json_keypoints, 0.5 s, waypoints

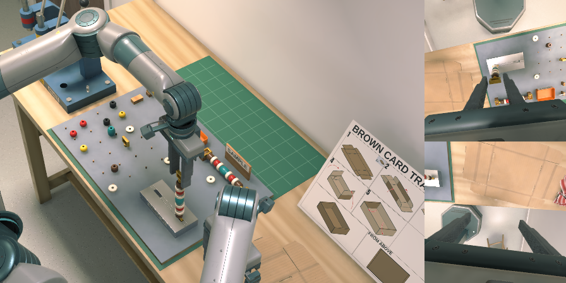R 463 -440 272, 0 0 -100, 0 -100 0, 128. L 550 -108 217, 0 0 -100, -2 100 0, 41. Base. Camera -8 -986 1480, 40 54 -74, 84 -54 5
{"right": {"points": [463.4, -440.0, 392.2, 463.1, -365.9, 272.3, 463.1, -513.9, 272.2]}, "left": {"points": [549.8, -107.8, 336.9, 549.3, -77.5, 216.8, 550.7, -138.8, 217.0]}, "base": [0.0, 0.0, 0.000]}

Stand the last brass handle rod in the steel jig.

{"left": {"points": [604.7, -68.1, 335.2, 605.8, -37.0, 215.3, 613.4, -97.8, 215.3]}, "base": [0.2, -0.1, 0.000]}
